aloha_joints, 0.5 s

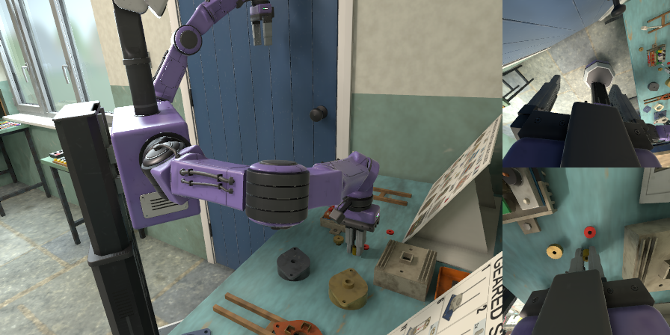R joints 110 68 57 108 -61 -88 28, 472 -334 19, 0 0 -100, 57 -82 0, 13. L joints 153 6 1 35 66 -162 68, 508 300 503, 0 0 -100, 0 -100 0, 94. Torso joints 671. Base. Camera 25 -925 543, 29 88 -37, 94 -34 -8
[2.672, 0.100, 0.023, 0.615, 1.155, -2.832, 1.190, 1.00, 1.927, 1.189, 0.990, 1.885, -1.068, -1.544, 0.495, 0.14, 0.671, 0.000, 0.000, 0.000]

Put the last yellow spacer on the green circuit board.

[2.670, 0.101, 0.024, 0.611, 1.161, -2.839, 1.196, 1.00, 2.064, 1.207, 1.047, 1.902, -0.883, -1.763, 0.579, 0.00, 0.671, 0.000, 0.000, 0.000]
